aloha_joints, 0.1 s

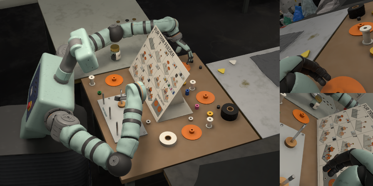R joints 96 76 -33 124 134 -91 33, 482 -120 138, 0 0 -100, 35 94 0, 54, tips 12 6 104, 18 72 106, 4 73 105. L joints 100 62 -54 49 132 -80 9, 762 288 41, -15 -31 -94, -91 42 0, 44, tips 13 -11 104, 18 -68 106, 4 -68 105. Torso joints 42. Base. Camera 331 -1410 1428, 9 73 -68, 99 -12 0
[1.740, 1.089, -0.950, 0.854, 2.304, -1.397, 0.161, 0.55, 0.013, -0.011, 0.104, 0.018, -0.068, 0.106, 0.004, -0.068, 0.105, 1.675, 1.323, -0.579, 2.164, 2.338, -1.597, 0.578, 0.67, 0.012, 0.006, 0.104, 0.018, 0.072, 0.106, 0.004, 0.073, 0.105, 0.042, 0.000, 0.000, 0.000]

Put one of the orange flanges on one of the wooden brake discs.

[1.714, 1.093, -0.949, 0.890, 2.287, -1.363, 0.164, 0.28, 0.013, -0.023, 0.104, 0.018, -0.056, 0.106, 0.004, -0.056, 0.105, 1.675, 1.323, -0.579, 2.164, 2.338, -1.597, 0.578, 0.67, 0.013, 0.006, 0.104, 0.018, 0.072, 0.106, 0.004, 0.073, 0.105, 0.042, 0.000, 0.000, 0.000]
